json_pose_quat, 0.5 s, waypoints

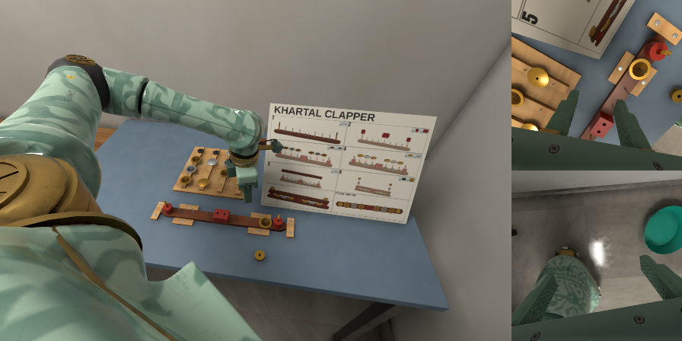R 47 -492 764, -1 0 -100, -72 -69 1, 110. L 392 349 909, 1 0 -100, -62 -79 -1, 47. Base. Head 43 46. Camera 116 55 1402, 51 48 -72, 68 -73 0
{"right": {"position": [0.047, -0.492, 0.764], "rotation": [0.001, 0.920, -0.392, -0.005], "gripper": 0.110}, "left": {"position": [0.392, 0.349, 0.909], "rotation": [0.003, -0.946, 0.325, -0.004], "gripper": 0.047}, "base": [0.000, 0.000, 0.000], "head": [0.752, 0.798]}

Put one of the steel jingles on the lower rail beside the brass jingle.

{"right": {"position": [0.047, -0.493, 0.764]}, "left": {"position": [0.452, 0.482, 0.886], "rotation": [0.006, -0.999, 0.042, -0.002]}, "head": [0.750, 0.798]}
